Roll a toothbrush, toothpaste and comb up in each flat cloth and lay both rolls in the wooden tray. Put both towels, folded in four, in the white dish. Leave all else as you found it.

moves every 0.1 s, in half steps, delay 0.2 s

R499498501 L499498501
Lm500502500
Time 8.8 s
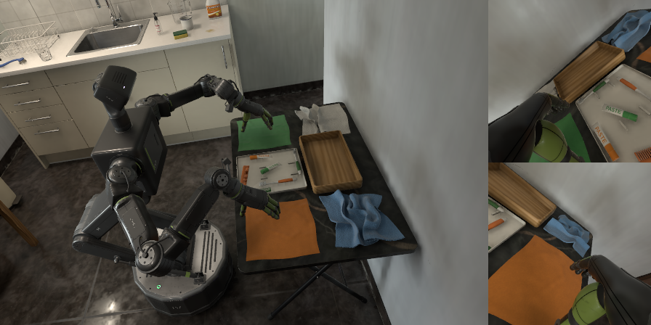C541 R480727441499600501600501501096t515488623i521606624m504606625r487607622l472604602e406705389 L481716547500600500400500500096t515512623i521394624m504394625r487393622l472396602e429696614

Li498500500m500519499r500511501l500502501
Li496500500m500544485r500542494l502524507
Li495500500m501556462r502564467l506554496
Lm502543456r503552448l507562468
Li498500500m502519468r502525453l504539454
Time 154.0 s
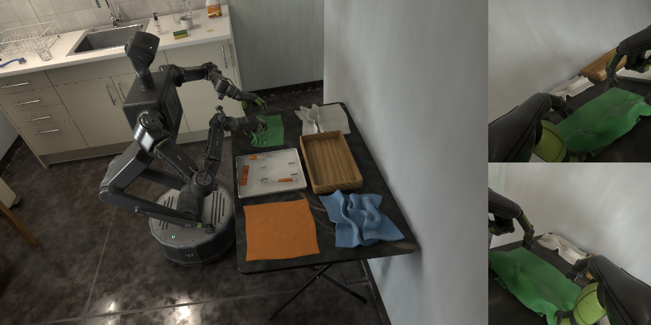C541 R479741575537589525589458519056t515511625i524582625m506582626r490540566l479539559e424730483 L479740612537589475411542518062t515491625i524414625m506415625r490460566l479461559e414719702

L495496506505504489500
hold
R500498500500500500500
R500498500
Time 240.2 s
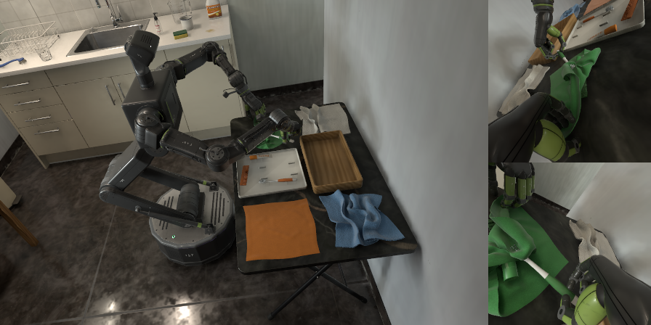C541 R515751565500600500549500587004t520531609i519554610m506545562r490543556l478542551e443712501 L476750616500600500424500565027t515474624i521432625m504432625r488432621l472429609e424690700

Rt498507494 L515442467500476500500i500491500
L520454453501476499500i500499500l500496500
L522458441501476499500m500499500e551472443
L522468436500476500500e553476432
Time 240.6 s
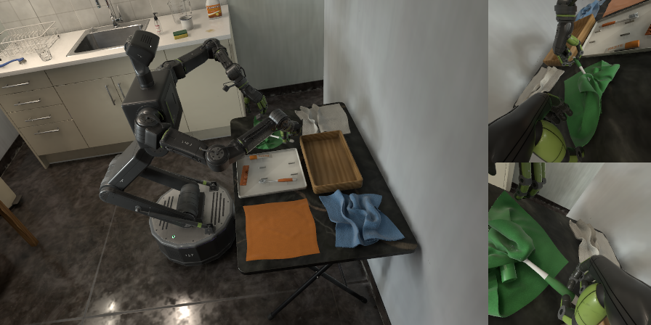C541 R515751565500600500549500587003t519531609i519554610m506545562r490543556l478542551e443712500 L479737610500600500414500551056t515488624i521417625m504418625r488417621l473417609e431685694

R497498500 L519480436500476500500e549484431
L516492436501476499500e545488429
L514500439500476497500
L511508447499478499500
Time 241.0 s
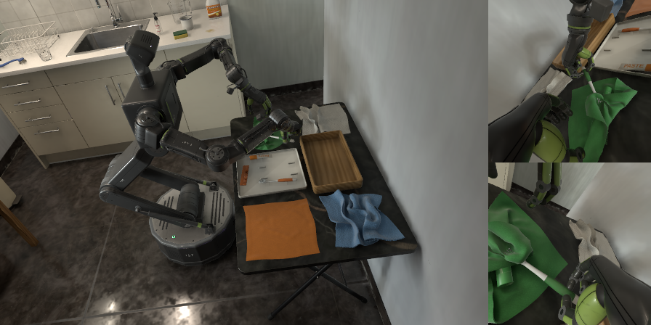C541 R515751565500600501549500587003t519531609i519554610m506545562r490543556l478542551e443712500 L484733596500600500406499535056t515488624i521417625m504417625r488417621l473415609e441681679

L506514462500480500500
L502522480501486499500
L500532494
L499542501
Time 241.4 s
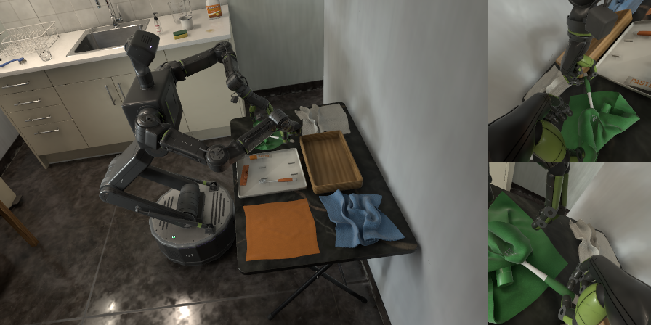C541 R515751565500600501549500587003t519531609i519554610m506545562r490543556l478542551e443712500 L486736587500600501402500521056t515488624i521417625m504417625r488417621l473415609e447682668

L499546501
L497532500
hold
hold
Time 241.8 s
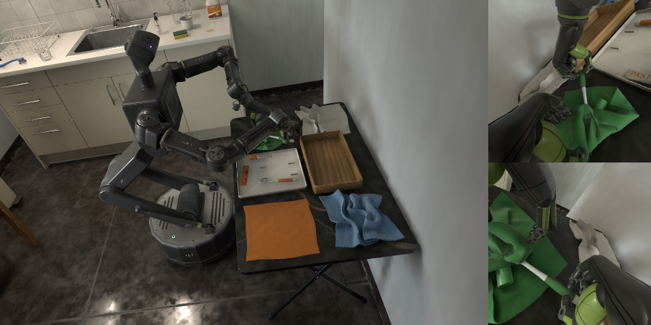C541 R515751565500600501549500587003t519531609i519554610m506545562r490543556l478542551e443712500 L486745587500600501402500520056t515488624i521417625m504417625r488417621l473415609e447688668

hold
L499498499t500494500i500505500m500505500r500505500l500506500
L500500497
L500502494i500505500m500505500r500505500
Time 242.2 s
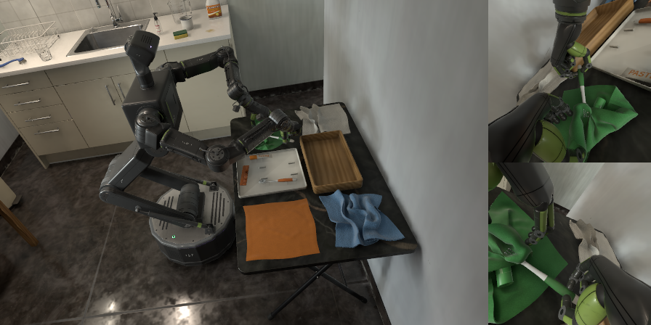C541 R515751565500600501549500587003t519531609i519554610m506545562r490543556l478542551e443712500 L486745587500600501402500520054t515488624i521418625m504418625r488418621l473417609e447688668

L500502494t500496500i500505500m500505500r500505500l500505500
Lt500496500i500505500m500505500r500505500l500506500
Rt498507494 L499500499i500505500m500505500r500505500
Lt500497500i500505500m500505500r500505500l500505500
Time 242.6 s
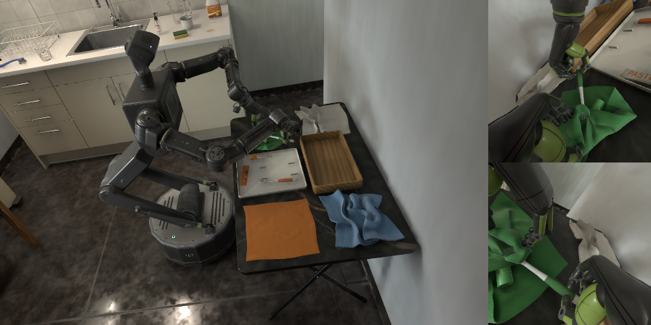C541 R515751565500600501549500587003t519531609i519554610m506545562r490543556l478542551e443712500 L486746586500600501402500520041t515481624i521425625m504425625r488425622l473424609e448688666

Lt500497500i500505500m500505500r500505500l500505500
Lt500497500i500505500m500505500r500505500l500505500
Lt500497500i500505500m500505500r500505500l500505500
Lt499496500i500505500m500505500r500505500l500505500
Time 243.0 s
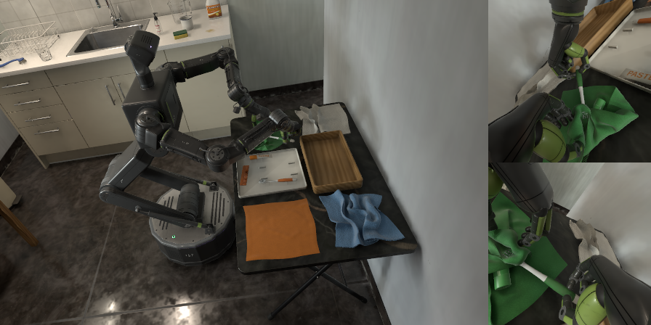C541 R515751565500600501549500587003t518531609i519554610m506545562r490543556l478542551e443712500 L486746586500600501402500520032t516478624i521431625m504431625r488431622l473431609e448688666

Li500505500m500505500r500505500l500505500
Lt500496500i500505500m500505500r500505500l500505500
Lt500496500i500505500m500505500r500505500l500505500
Lt500496500i500506500m500505500r500505500l500505500
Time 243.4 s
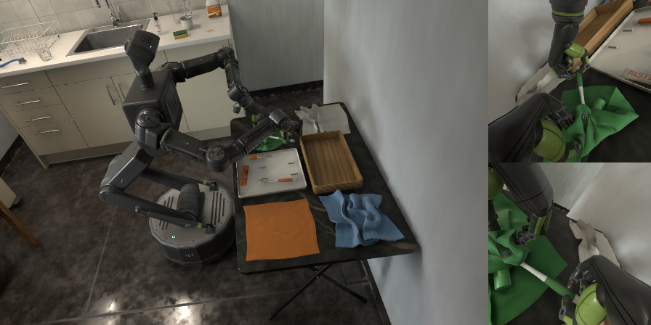C541 R515751565500600501549500587003t518531609i519554610m506545562r490543556l478542551e443712500 L486746586500600501402500520022t515474624i521437626m504437625r488437622l472437609e448688666

Lt500496500i500506500m500505500r500505500l500505500
Lt500495500i500506500m500505500r500505500l500505500
Lt500495500i500506500m500505500r500505500l500505500
Lt500495500i500506499m500505500r500505500l500505500
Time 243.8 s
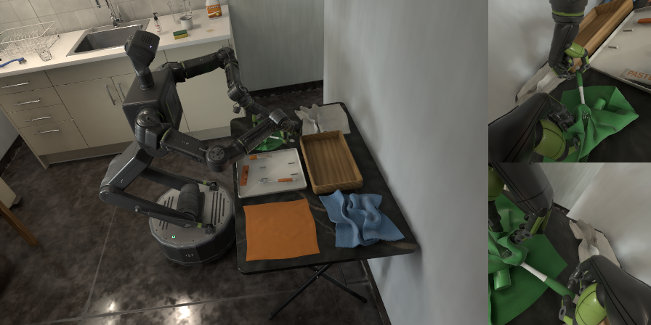C541 R515751565500600501549500587003t518531609i519554610m506545562r490543556l478542551e443712500 L486746586500600501402500520011t515469624i521444626m504443625r488443622l472443609e448688666

Lt500495500i500507499m500505500r500505500l500505500
Lt500495500i500506499m500505500r500505500l501505500
Lt500495500m500505500r500505500
Lt500493500m500504500r500504500
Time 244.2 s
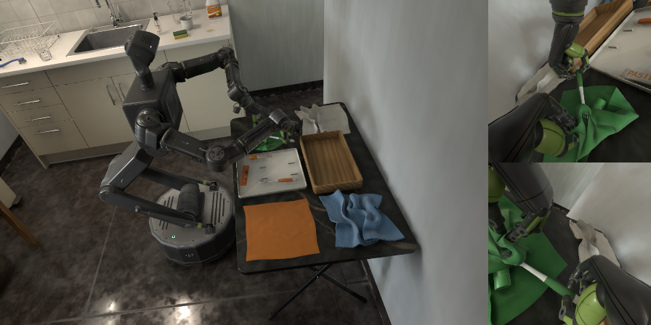C541 R515751565500600501549500587003t518531609i519554610m506545562r490543556l478542551e443712500 L486746586500600500402500520001t515465625i522449626m504449626r488449622l472449609e448688666

Lt500495499i499502499m500501499l500501500
Lt501490497i499506498m500503498
Lt501484495i498510496m501505498
L499494501t502481493i498513495m501506497e500494500
L500484500m501505498e500488500
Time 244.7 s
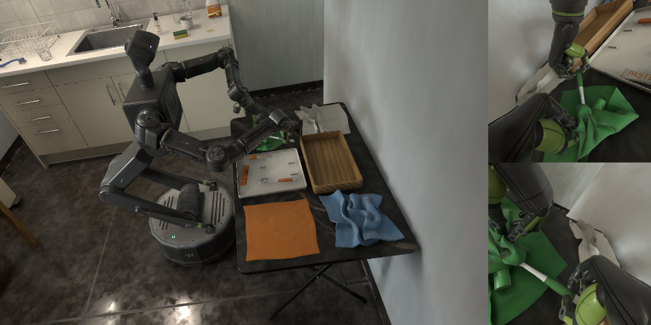C541 R515751565500600501549500587003t518531609i519554610m506545562r490543556l478542551e443712500 L486746586500600501402500520000t515464625i522448626m503451625r488453622l472451609e448688666

L501474499e500486500
L501472499e500484497
L500470500
L500470500
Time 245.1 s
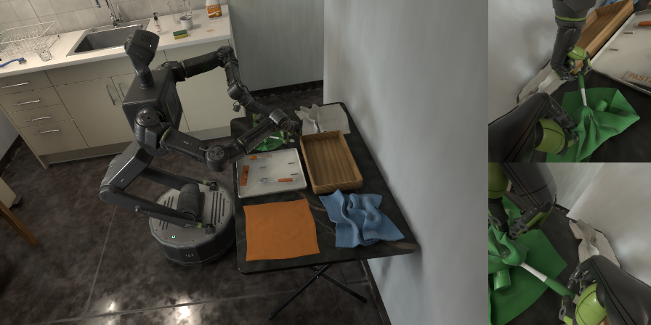C541 R515751565500600501549500587003t518531609i519554610m506545562r490543556l478542551e443712500 L487743586500600500402500520000t515463625i520448626m504453625r488453622l472451609e448685666

L501468499
L501470499
L500472500
hold
